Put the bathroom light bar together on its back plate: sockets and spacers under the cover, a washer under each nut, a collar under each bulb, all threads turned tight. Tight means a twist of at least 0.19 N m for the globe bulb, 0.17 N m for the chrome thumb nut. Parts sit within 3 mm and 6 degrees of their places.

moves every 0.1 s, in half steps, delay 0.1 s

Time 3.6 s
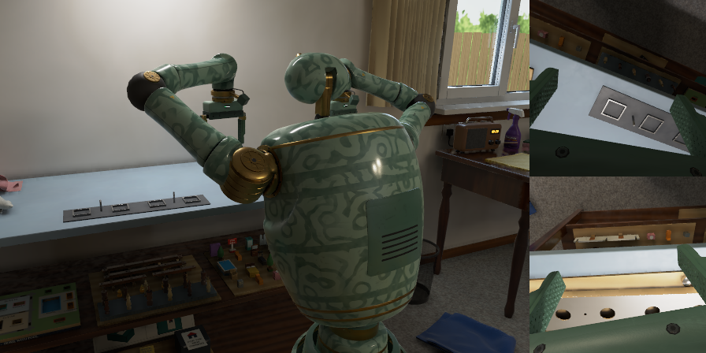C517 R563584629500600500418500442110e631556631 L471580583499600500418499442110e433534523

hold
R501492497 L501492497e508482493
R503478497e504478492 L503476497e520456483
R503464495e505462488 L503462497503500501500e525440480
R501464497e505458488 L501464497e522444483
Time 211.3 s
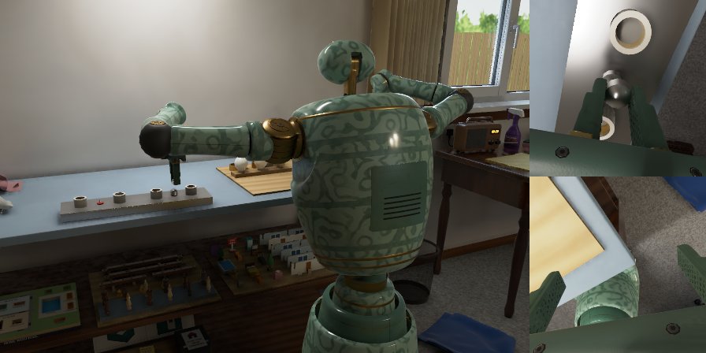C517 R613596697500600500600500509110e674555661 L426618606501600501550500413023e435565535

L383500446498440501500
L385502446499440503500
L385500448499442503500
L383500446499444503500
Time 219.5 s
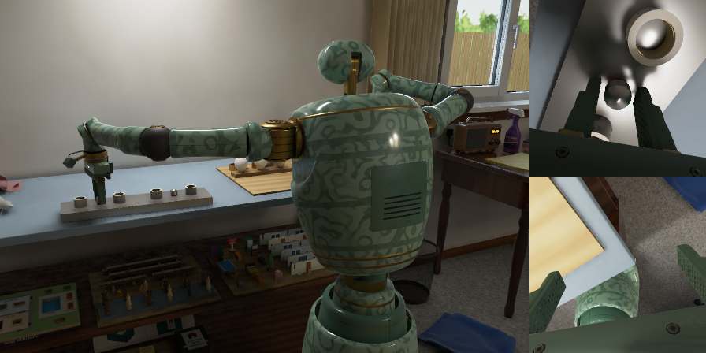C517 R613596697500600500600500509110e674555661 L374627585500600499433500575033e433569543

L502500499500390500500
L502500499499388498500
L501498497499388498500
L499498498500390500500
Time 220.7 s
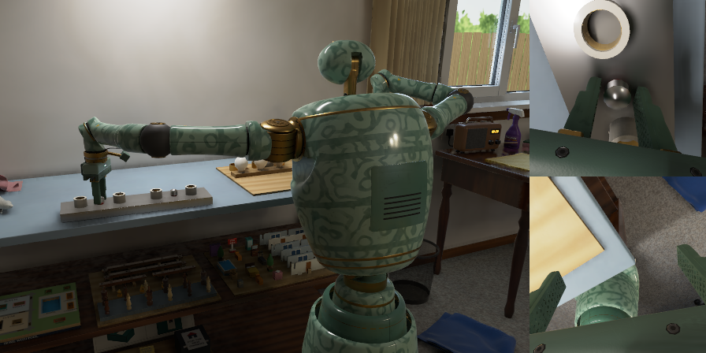C517 R613596697500600500600500509110e674555661 L374627585499600499508499400033e433567543

L499498498500390500500e497492505
L502498499502388499500
L502498499502388499500
L501500497499396498467
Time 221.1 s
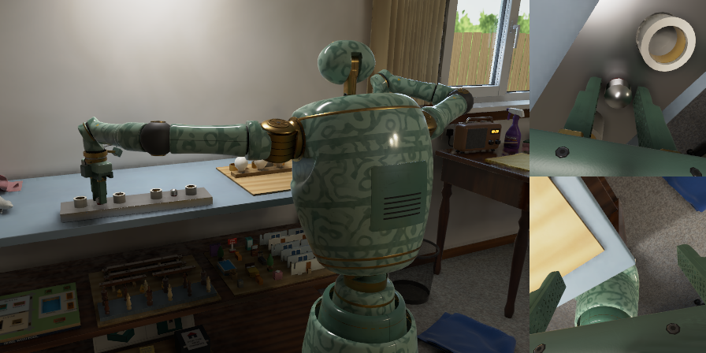C517 R613596697500600500600500509110e674555661 L374627585499600499579500439033e433566544

L500500500500436500500
L500498500500486500500
L500498500500548500500
L500498500501596502500
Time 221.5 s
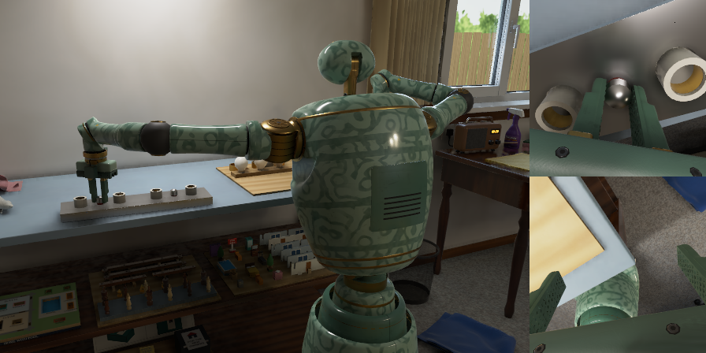C517 R613596697500600500600500509110e674555661 L374627585500600499599500483024e433566544

L500498500501616502500
L502498499500618500500e501498497
L502498499500618500500
L502498499500620500500
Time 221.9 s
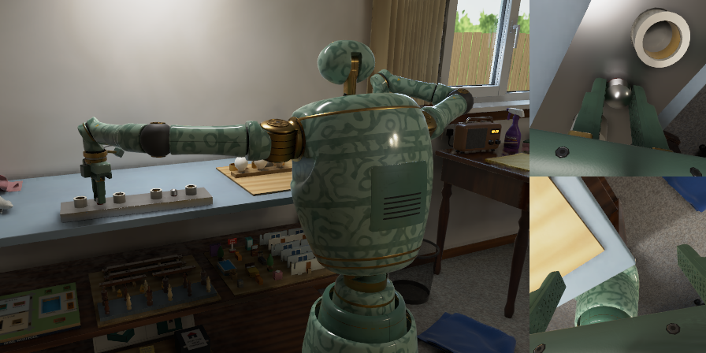C517 R613596697500600500600500509110e674555661 L374627585500600498566499425024e433567544

L502500499500620500500
L502500499502618499500
L502500499502618499500
L502500499501618502500
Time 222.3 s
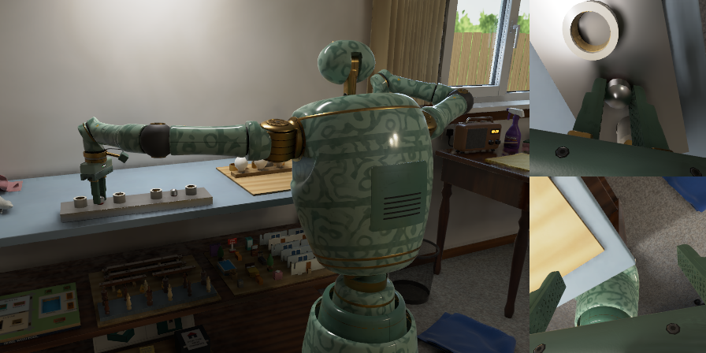C517 R613596697500600500600500509110e674555661 L374627585499600499472499404024e433568544

L501500497501618502500e500498494
L501500497500618500500
L501500497500620500500
L501500497500620500500
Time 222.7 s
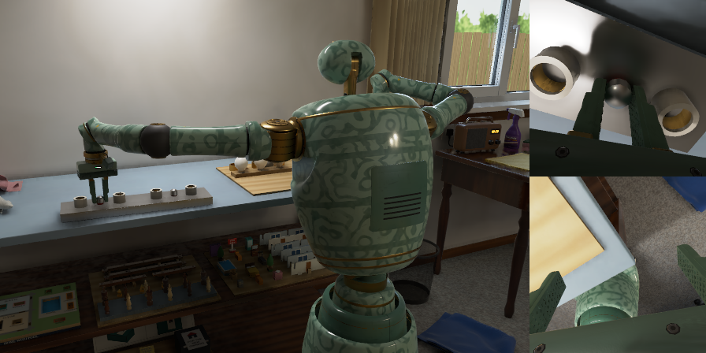C517 R613596697500600500600500509110e674555661 L374627585499600499408499460024e433568543

L501500497500620500500
L501500497500618500500
L499500498500618500500
L499500498501618502500e498496501
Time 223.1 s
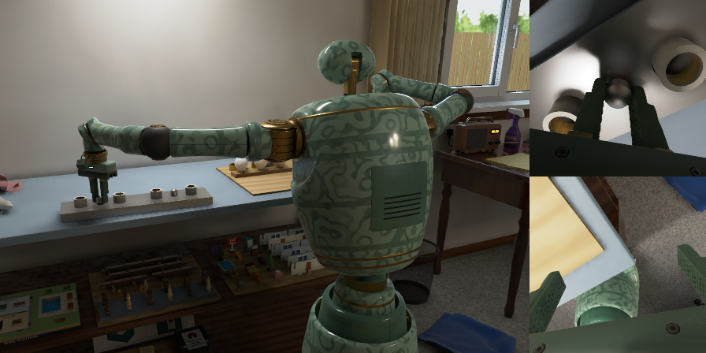C517 R613596697500600500600500509110e674555661 L374627585500600499411500546024e433569543

L499500498501620502500
L499500498500620500500
L499500498500618500500
L499500498503618501500
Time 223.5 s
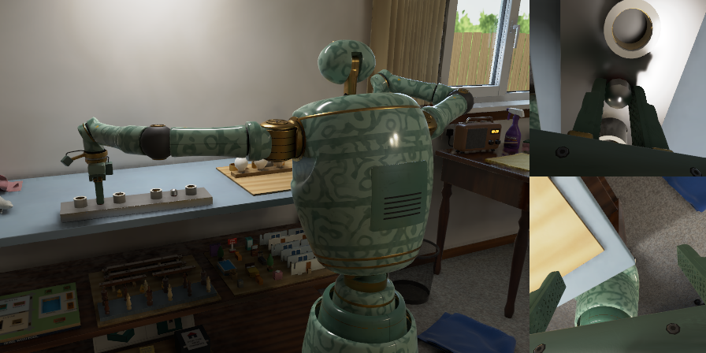C517 R613596697500600500600500509110e674555661 L374627585500600499479501598024e433569544

L499500498503618501500
L499500498503612501500
L498500501500570500500
L500500500500524500500
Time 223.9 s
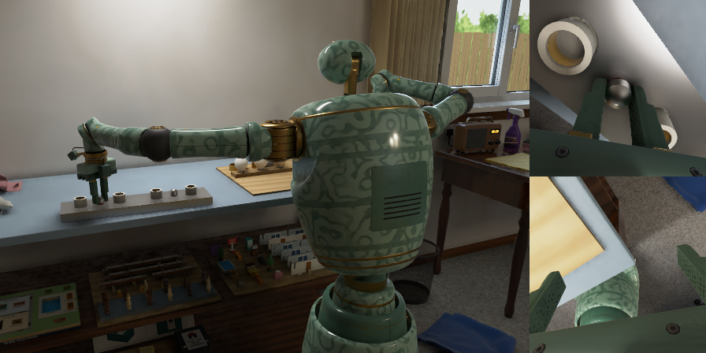C517 R613596697500600500600500509110e674555661 L374627585500600499561501579024e433570543

hold
hold
L500500500502500499510
L500500500500490500509
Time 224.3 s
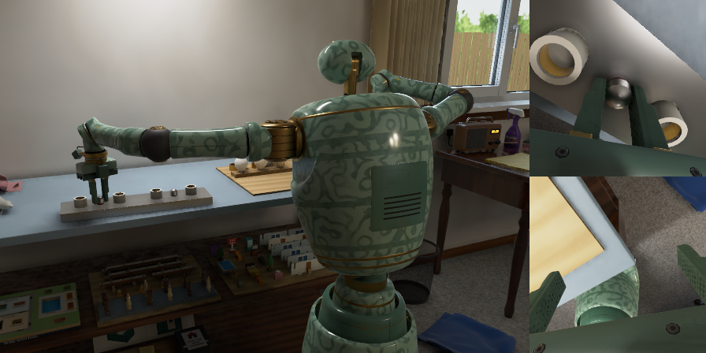C517 R613596697500600500600500509110e674555661 L374627585500600499569501572024e433570544

L500498500500448500500
L500498500500406500500
L500498500500386500500e501490497
L500500500500382500500
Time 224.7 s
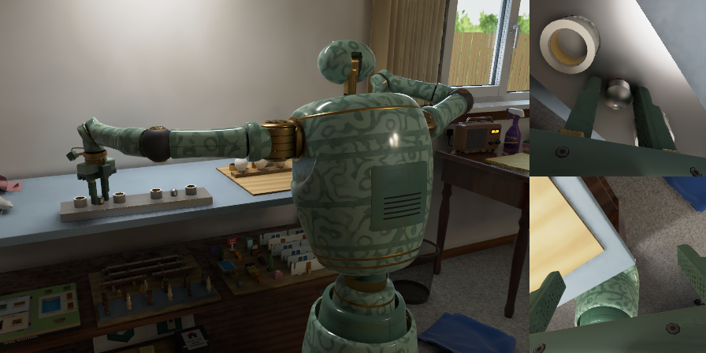C517 R613596697500600500600500509110e674555661 L374627585501600499539501592033e433570544

L499498498500382500500
L501498497500382500500
L502498499500382500500
L500500500499382498500
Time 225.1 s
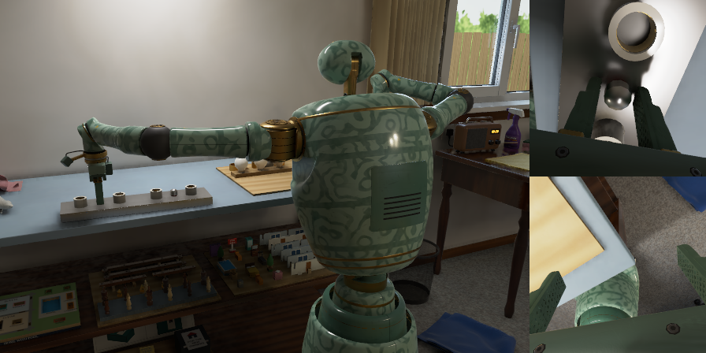C517 R613596697500600500600500509110e674555661 L374627585500600500454500589033e433569543

L500500500499380498500
L499500498500382500500
L501498497500382500500e501492496
L501498497500382500500
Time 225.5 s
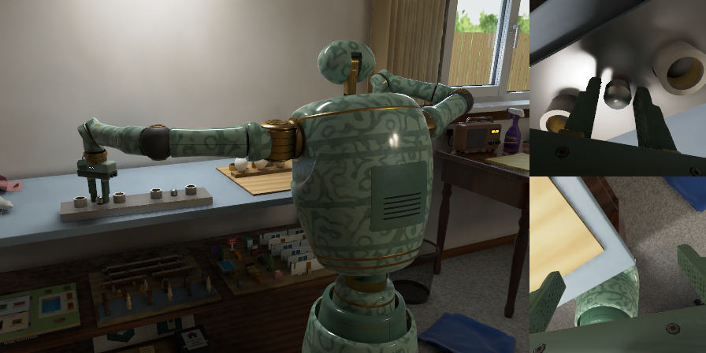C517 R613596697500600500600500509110e674555661 L374627585500600499405500531033e433569543

L500498500500382500500
L500500500500382500500
L500498500502382499500
L502498499502382499500
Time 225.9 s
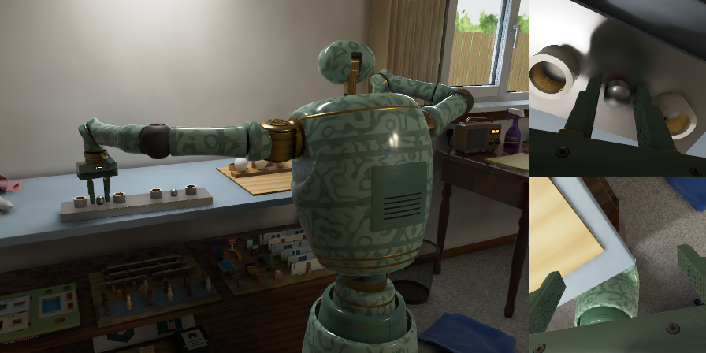C517 R613596697500600500600500509110e674555661 L374627585499600499422498437033e433568543

L502498499499380498500
L500500500499382498500e500492506
L500500500500382500500
L499498498500382500500
